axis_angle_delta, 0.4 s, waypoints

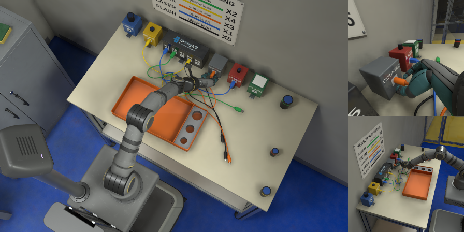R 698 -80 42, 78 6 -63, 8 -100 0, 14, tips 14 20 104, 13 57 105, 5 37 57. Base. Camera -31 -352 1619, 28 20 -94, 50 -87 -3

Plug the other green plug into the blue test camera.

position: -3.6 0.0 4.6; gripper: 1.5; thumb: -0.1 0.0 0.1; index: -0.1 0.1 0.0; middle: 0.0 0.0 0.4
base: 0.0 0.0 0.0
